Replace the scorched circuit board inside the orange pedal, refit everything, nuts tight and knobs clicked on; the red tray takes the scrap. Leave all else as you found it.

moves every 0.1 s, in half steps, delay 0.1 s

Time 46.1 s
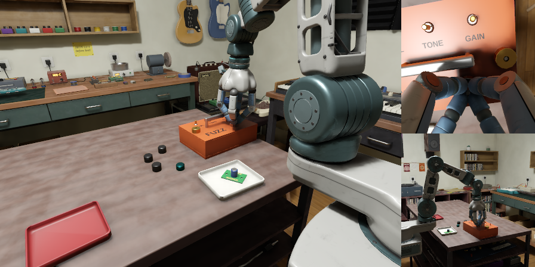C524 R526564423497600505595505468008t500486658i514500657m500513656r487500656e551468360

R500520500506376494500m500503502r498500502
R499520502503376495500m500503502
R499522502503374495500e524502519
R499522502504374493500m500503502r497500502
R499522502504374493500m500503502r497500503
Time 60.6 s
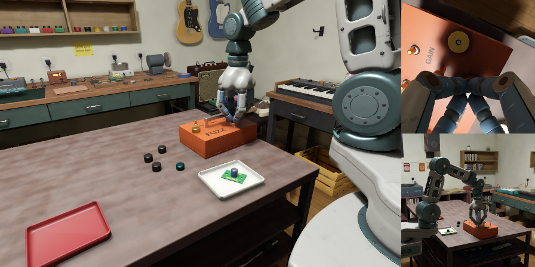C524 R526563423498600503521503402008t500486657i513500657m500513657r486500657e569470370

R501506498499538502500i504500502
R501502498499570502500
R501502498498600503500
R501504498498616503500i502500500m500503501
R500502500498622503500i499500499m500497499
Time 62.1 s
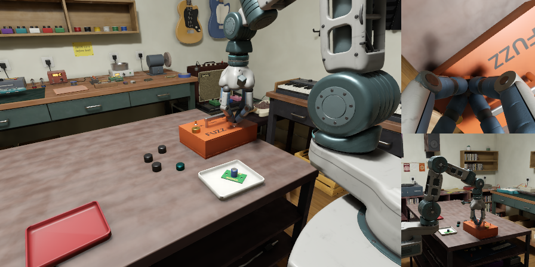C524 R526563423498600503439496579009t500486657i514500657m500514658r486500657e562468365

R500502500496624502500
R500502500496624502500
R500502500498624503500
R500502500498624503500
R500502500498624503500
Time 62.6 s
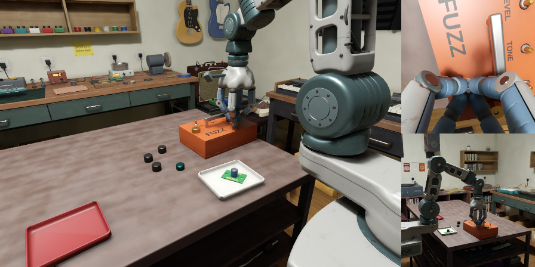C524 R526563423498600503545498589009t500486657i514500657m500514658r486500657e557468363

R500504500498622503500
R500502500498622503500
R501502498498624503500
R500502500498624503500
R500502500498624503500
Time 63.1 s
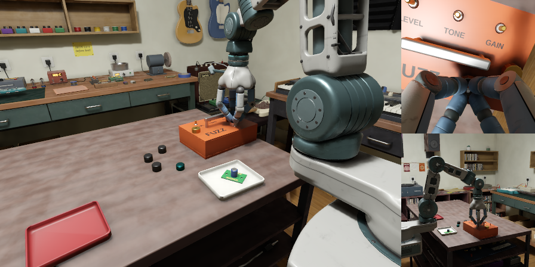C524 R526563423498600503599502510010t500486657i514500657m500515658r486500657e552468360

R500506500498610503500
R500512500499584502500
R500514500498526499500
R500514500499448497500
R500514500502396497500
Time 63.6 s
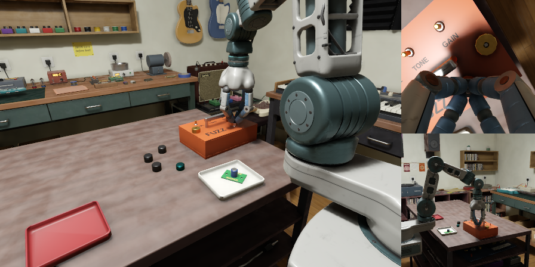C524 R526563423498600504570504428010t500486657i514500657m500515658r485500657e549468359

R498514499502376497500i501500501
R498514499500372496500t500500501m500499500r502500500e524500514
R501514498500372496500t500501500i498500499m500496498r504500498
R501514498500372496500t500501499i497500498m500494497r505500497
R501514498500374496500
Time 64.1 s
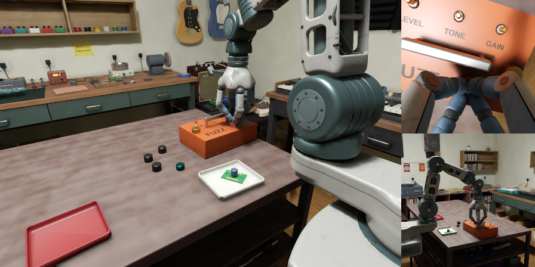C524 R526563423498600504597501522009t500487657i513500657m500515658r485500658e553468361

R501514498500374496500i498500499r505500498
R501512498502372497500
R500512500502372497500
R500512500502372497500
R500514500503374495500
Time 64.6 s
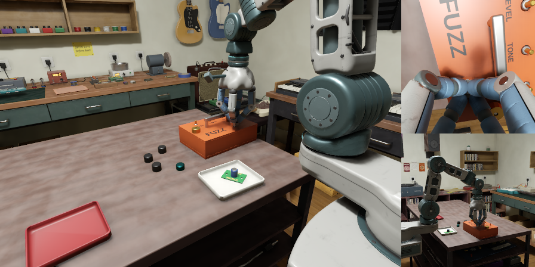C524 R526563423497600503522497597009t500487656i512500656m500515658r485500657e558468363

R500514500503374495500
R500514500502372497500
R500512500502372497500
R500512500502374497500
R500514500503374495500
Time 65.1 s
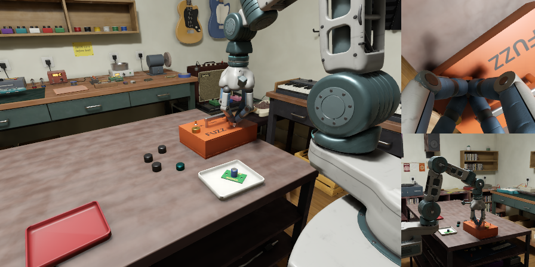C524 R526563423498600503422496563008t500488655i511500655m500515658r485500657e562468366

R500514500503372495500
R500514500502372497500
R501512498502374497500
R503512499502374497500
R502512501502372497500
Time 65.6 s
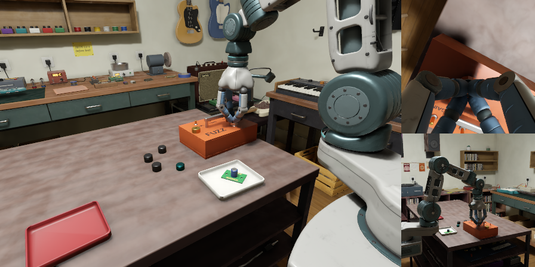C524 R526564423498600503410499457006t500488655i510500655m500513657r486500657e566469368

R502512501502372497500
R502512501504374498500
R500512500504374498500
R500512500502400497500
R500512500501446498500
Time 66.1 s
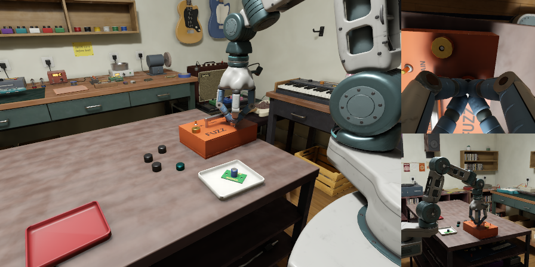C524 R526564423498600503499503400006t500488655i510500655m500513657r486500657e569469370

hold
hold
hold
R502502501500504500500m500498499r502500499
R502492501500514500500m500499500r501500500
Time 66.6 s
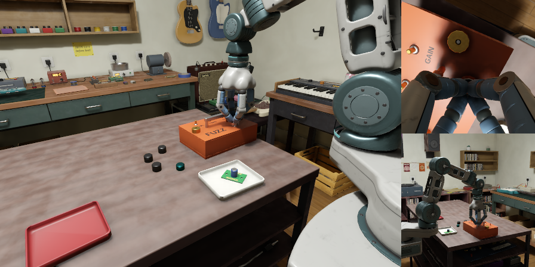C524 R526564423498600503522503402006t500488655i510500655m500513656r487500657e569470370

R501488498502540504500t500498500i502500500m500502500r498500500
R501494498505560508500t500496500i504500500m500504500r495500500
R501514498504544505500t500491501i510500501m500510500r489500500
R500532500503518502500t500491501i510500501
R500530500t500493501i509500501m500507500
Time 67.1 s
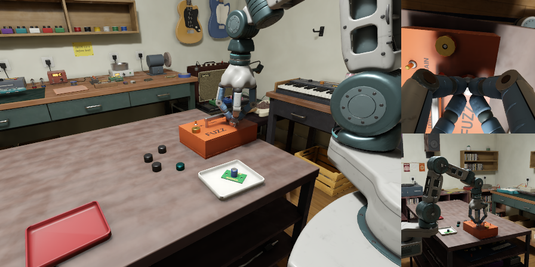C524 R527563423496600506489506401015t500483656i515500656m500517657r482500657e570469367

R501520498i506500502m500504501
Rt500498501i507500503
Rt500498501
R500506500i502500501
Rt500500501m500502501
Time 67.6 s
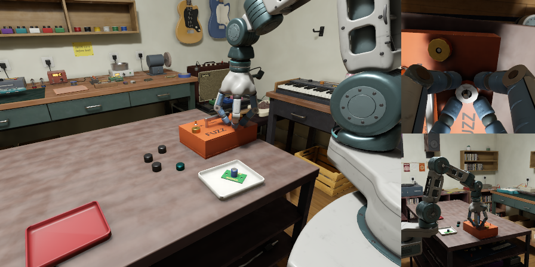C524 R527566423496600507488507401029t500475658i524500657m500523657r475500657e570469368

Rt500501500i502500501
Rt500506500i496500501m500497501r504500501
Rt500507499r504500500
Rt500501499i495500500m500496500r502500500
Rt500503498i499500499m500499499r502500499
Rt500507497i495500497m500495497r507500497
Rt500509497i492500497m500493497r510500496
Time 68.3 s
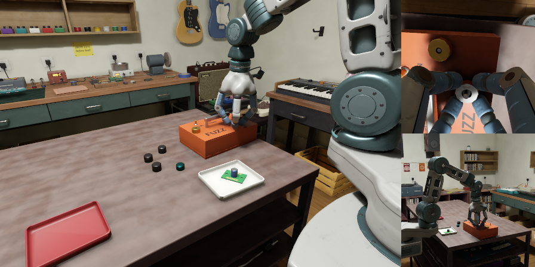C524 R527566423496600507487506401025t500477658i521500658m500521658r477500658e570469368

hold
Ri493500497
Rt500507497m500493497
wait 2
R500504500500494500500
R500500500500484500500
